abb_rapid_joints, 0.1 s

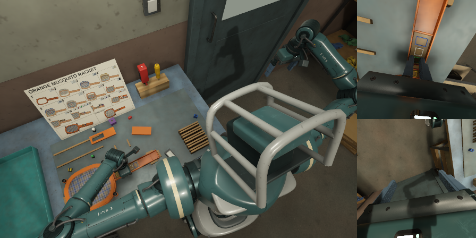R joints 126 74 -99 103 -74 113 -149, 381 -399 324, 0 0 -100, 0 100 0, 110. L joints 58 101 -90 134 -109 64 -42, 240 388 30, 1 0 -100, -98 -18 -1, 15. Torso joints 379. Base. Camera -31 244 989, 42 -17 -89, -32 -95 3
T_ROB_R: MoveAbsJ [125.6,74.3,-98.7,102.6,-74.5,112.7,-149.3], vmax, fine, tool0;
T_ROB_R: g_MoveTo 110.0;
T_ROB_L: MoveAbsJ [58.5,100.9,-90.0,134.3,-108.8,63.8,-42.1], vmax, fine, tool0;
T_ROB_L: g_MoveTo 14.7;
Set_torso [379.2];
Set_base [0.0,0.0,0.0];

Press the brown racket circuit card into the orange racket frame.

T_ROB_R: MoveAbsJ [125.7,74.2,-98.6,102.5,-74.4,112.8,-149.3], vmax, fine, tool0;
T_ROB_L: MoveAbsJ [58.6,101.2,-89.5,134.4,-107.9,64.0,-42.7], vmax, fine, tool0;
T_ROB_L: g_MoveTo 0.0;
Set_base [0.1,0.1,0.0];
